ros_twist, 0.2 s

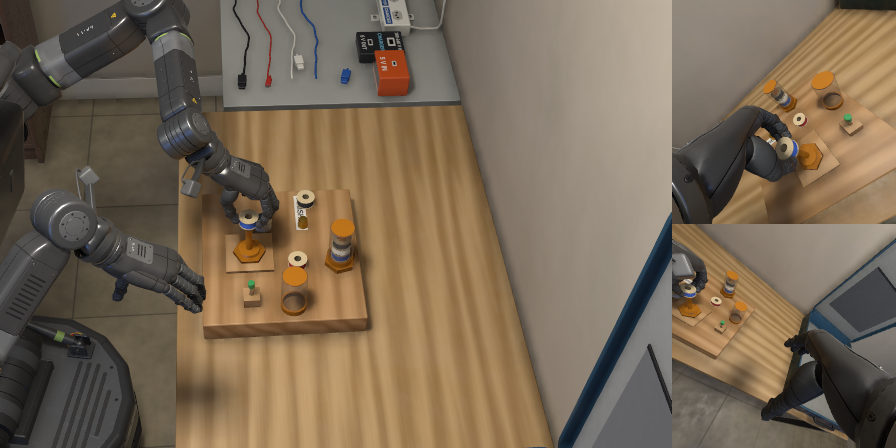R 460 -243 307, 0 0 -100, 99 17 0, 96, tips 15 -12 123, 21 106 124, 4 106 125, -13 107 122, -28 104 102. L 548 55 151, 0 0 -100, -100 -9 0, 28, tips 15 -25 124, 23 -67 125, 6 -69 125, -10 -43 56, -22 -42 51. Camera 747 -1055 1467, -2 65 -76, 99 10 5

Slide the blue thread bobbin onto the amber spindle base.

right_twist: {linear: {x: 0.000, y: 0.000, z: 0.000}, angular: {x: 0.00, y: 0.00, z: 0.00}}
right_gripper: {position: 0.096}
right_thumb: {thumb_x: 0.000, thumb_y: 0.000, thumb_z: 0.000}
right_index: {index_x: 0.000, index_y: 0.000, index_z: 0.000}
right_middle: {middle_x: 0.000, middle_y: 0.000, middle_z: 0.000}
right_ring: {ring_x: 0.000, ring_y: 0.000, ring_z: 0.000}
right_little: {little_x: 0.000, little_y: 0.000, little_z: 0.000}
left_twist: {linear: {x: 0.001, y: -0.008, z: -0.036}, angular: {x: 0.08, y: -0.06, z: -0.01}}
left_gripper: {position: 0.014}
left_thumb: {thumb_x: 0.000, thumb_y: 0.000, thumb_z: 0.000}
left_index: {index_x: 0.000, index_y: 0.000, index_z: 0.000}
left_middle: {middle_x: 0.000, middle_y: 0.000, middle_z: 0.000}
left_ring: {ring_x: 0.000, ring_y: 0.000, ring_z: 0.000}
left_little: {little_x: 0.000, little_y: 0.000, little_z: 0.000}
